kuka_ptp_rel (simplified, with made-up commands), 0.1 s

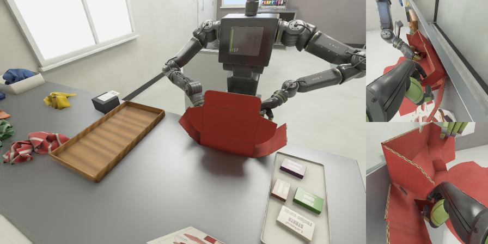R joints 50 33 -64 93 54 -44 -47, 561 -62 892, 59 -5 -81, 5 100 -2, 0, tips 17 36 106, 19 50 107, 7 45 62, -10 42 56, -22 41 51. L joints 52 65 -89 127 -8 -29 9, 450 158 923, 83 7 -56, -10 100 -2, 11, tips 17 -28 106, 18 -65 107, 6 -43 73, -10 -40 65, -22 -39 59. Torso joints 469. Base. Camera 1168 131 1450, -71 -36 -60, -41 91 -6

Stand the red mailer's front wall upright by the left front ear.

L: GRIP(3.7)
L: SET_thumb({thumb_x -0.6, thumb_y -5.4, thumb_z -2.4})
L: SET_index({index_x 0.4, index_y 4.9, index_z -1.7})
L: SET_middle({middle_x 0.0, middle_y 0.0, middle_z -2.7})
L: SET_ring({ring_x 0.2, ring_y 0.1, ring_z -2.4})
L: SET_little({little_x 0.9, little_y -0.4, little_z -2.6})
